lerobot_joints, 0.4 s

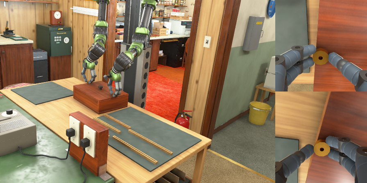R joints -39 26 61 -35 -107 -62, 512 48 112, 1 0 -100, -11 99 0, 19, tips 0 -20 145, 12 16 146, -12 17 146. L joints 19 27 59 35 -107 61, 583 327 113, 0 0 -100, -25 -97 0, 20, tips 0 20 145, 12 -17 146, -12 -17 147. Torso joints 833. Base. Camera 1782 1246 675, -80 -50 -34, -55 83 9
{"right_j1.pos": -38.7, "right_j2.pos": 26.0, "right_j3.pos": 60.8, "right_j4.pos": -34.7, "right_j5.pos": -107.1, "right_j6.pos": -61.7, "right_grip.pos": 15, "right_thumb_x.pos": 0.0, "right_thumb_y.pos": -19.5, "right_thumb_z.pos": 144.6, "right_index_x.pos": 11.5, "right_index_y.pos": 15.8, "right_index_z.pos": 146.4, "right_middle_x.pos": -11.5, "right_middle_y.pos": 17.1, "right_middle_z.pos": 146.2, "left_j1.pos": 18.6, "left_j2.pos": 27.4, "left_j3.pos": 58.9, "left_j4.pos": 34.6, "left_j5.pos": -107.3, "left_j6.pos": 61.1, "left_grip.pos": 16, "left_thumb_x.pos": 0.0, "left_thumb_y.pos": 19.7, "left_thumb_z.pos": 145.4, "left_index_x.pos": 11.5, "left_index_y.pos": -16.8, "left_index_z.pos": 146.3, "left_middle_x.pos": -11.5, "left_middle_y.pos": -17.5, "left_middle_z.pos": 146.7, "t1.pos": 832.5, "forward.pos": 0.0, "left.pos": 0.0, "turn_left.pos": 0.0}

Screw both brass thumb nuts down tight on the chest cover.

{"right_j1.pos": -39.6, "right_j2.pos": 16.7, "right_j3.pos": 74.8, "right_j4.pos": -39.1, "right_j5.pos": -83.1, "right_j6.pos": -100.4, "right_grip.pos": 16, "right_thumb_x.pos": 0.0, "right_thumb_y.pos": -18.9, "right_thumb_z.pos": 144.6, "right_index_x.pos": 11.5, "right_index_y.pos": 16.5, "right_index_z.pos": 146.4, "right_middle_x.pos": -11.5, "right_middle_y.pos": 18.0, "right_middle_z.pos": 146.2, "left_j1.pos": 19.5, "left_j2.pos": 17.5, "left_j3.pos": 73.8, "left_j4.pos": 39.2, "left_j5.pos": -83.1, "left_j6.pos": 100.2, "left_grip.pos": 20, "left_thumb_x.pos": 0.0, "left_thumb_y.pos": 21.8, "left_thumb_z.pos": 145.3, "left_index_x.pos": 11.5, "left_index_y.pos": -20.6, "left_index_z.pos": 146.3, "left_middle_x.pos": -11.5, "left_middle_y.pos": -21.2, "left_middle_z.pos": 146.7, "t1.pos": 832.5, "forward.pos": 0.1, "left.pos": 0.1, "turn_left.pos": 0.0}
